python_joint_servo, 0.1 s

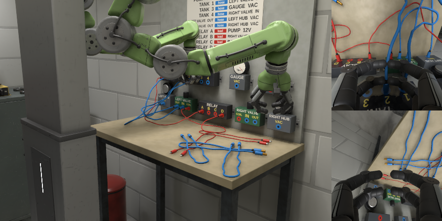R joints 49 -31 83 57 156 133 -36, 403 -417 180, 34 24 -91, -58 82 0, 13, tips 18 -15 130, 18 14 130, -18 15 130, -18 -14 130. L joints -14 12 62 34 37 -129 -33, 602 111 198, 12 14 -98, 1 99 14, 0, tips 19 8 130, 18 -8 131, -18 -10 130, -18 9 130. Torso joints 823. Base. Camera -516 -888 395, 68 70 -21, 72 -70 0
right.servo_j([0.855, -0.539, 1.455, 0.993, 2.718, 2.328, -0.628])
right.gripper.move(0.013)
right.move_thumb(0.018, -0.015, 0.130)
right.move_index(0.018, 0.014, 0.130)
right.move_middle(-0.018, 0.015, 0.130)
right.move_ring(-0.018, -0.014, 0.130)
left.servo_j([-0.239, 0.214, 1.075, 0.598, 0.645, -2.257, -0.582])
left.gripper.move(0.000)
left.move_thumb(0.019, 0.008, 0.130)
left.move_index(0.018, -0.008, 0.131)
left.move_middle(-0.018, -0.010, 0.130)
left.move_ring(-0.018, 0.009, 0.130)
torso.move(0.823)
base.move(0.000, 0.000, 0.000)

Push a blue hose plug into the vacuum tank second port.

right.servo_j([0.847, -0.523, 1.445, 0.983, 2.719, 2.320, -0.617])
right.gripper.move(0.014)
right.move_index(0.018, 0.015, 0.130)
right.move_middle(-0.018, 0.014, 0.131)
right.move_ring(-0.018, -0.015, 0.130)
left.servo_j([-0.233, 0.295, 1.018, 0.569, 0.623, -2.217, -0.604])
left.move_thumb(0.019, -0.009, 0.119)
left.move_index(0.018, 0.017, 0.111)
left.move_middle(-0.018, 0.013, 0.113)
left.move_ring(-0.018, -0.013, 0.113)
